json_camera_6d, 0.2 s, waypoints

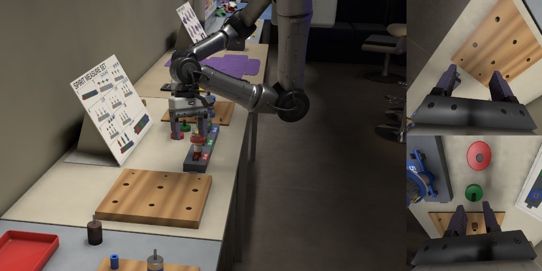R -71 -107 1957, -2 93 36, -100 0 -3, 34. L -38 -6 1459, 6 98 17, -91 13 -39, 67. Base. Camera 701, 2 -93 -36
{"right": {"position": [-0.071, -0.107, 1.957], "rotation": [0.031, 0.357, -0.934, -0.999, -0.004, -0.035], "gripper": 0.034}, "left": {"position": [-0.038, -0.006, 1.459], "rotation": [0.403, 0.134, -0.905, -0.913, 0.129, -0.388], "gripper": 0.067}, "base": [0.000, 0.000, 0.000]}

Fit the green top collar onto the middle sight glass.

{"right": {"position": [-0.070, -0.091, 1.963], "rotation": [0.032, 0.358, -0.933, -0.999, -0.006, -0.037], "gripper": 0.034}, "left": {"position": [-0.038, -0.006, 1.459], "rotation": [0.403, 0.135, -0.905, -0.913, 0.129, -0.387], "gripper": 0.067}, "base": [0.000, 0.000, 0.000]}
